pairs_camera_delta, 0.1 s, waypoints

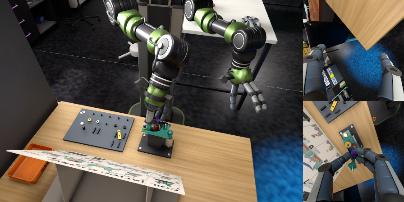R 20 59 653, 2 66 75, 60 -61 52, 10, tips 0 -14 145, 12 13 146, -12 13 146. L 339 21 713, 20 98 6, -21 -1 98, 126, tips 0 75 145, 12 -74 147, -12 -74 147. Base. Camera 1533, 1 -69 -72

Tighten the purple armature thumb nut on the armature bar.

R: position x=+0 y=+2 z=+0 rotation rx=-0.4 ry=-20.0 rz=-21.0 grip=-8 thumb thumb_x=+0 thumb_y=+5 thumb_z=+0 index index_x=+0 index_y=-4 index_z=+0 middle middle_x=+0 middle_y=-4 middle_z=+0 | L: position x=+0 y=+0 z=+0 rotation rx=+0.1 ry=+0.2 rz=+0.0 index index_x=+0 index_y=+0 index_z=+0 middle middle_x=+0 middle_y=+0 middle_z=+0 | base forward=+0 left=+0 turn_left=+0.0
